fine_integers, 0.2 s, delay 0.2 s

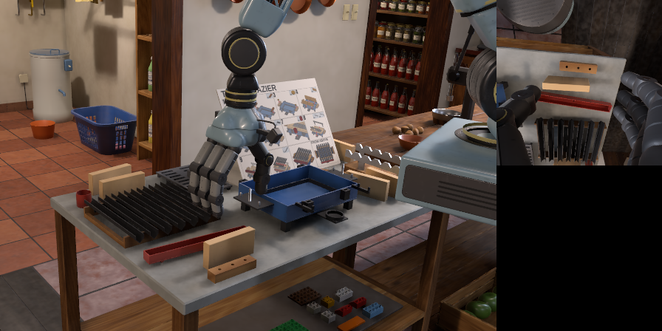R 484 247 182, 0 1 -100, 24 97 1, 118, tips 0 -71 176, 30 70 178, 0 70 178, -30 70 178. Base. Camera -73 1109 599, 49 -80 -33, -84 -54 5
48388,24692,18200,-3810,-31121,-224,11769,0,-7134,17593,3034,6963,17830,0,6965,17833,-3034,6965,17833,0,0,0

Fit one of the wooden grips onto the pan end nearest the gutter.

48208,24927,8512,-4402,-31107,-317,12057,0,-7291,17581,3034,7043,17821,0,7046,17823,-3034,7046,17823,3,1,0
